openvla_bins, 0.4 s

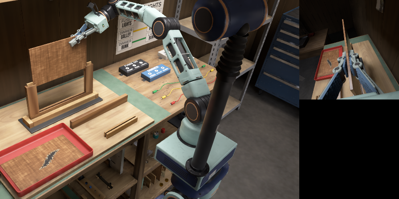R -349 -262 1393, -67 67 -33, -73 -48 49, 4. Base. Camera 1026, 12 -80 -58

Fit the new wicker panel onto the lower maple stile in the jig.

122 168 158 127 129 130 1 128 128 128
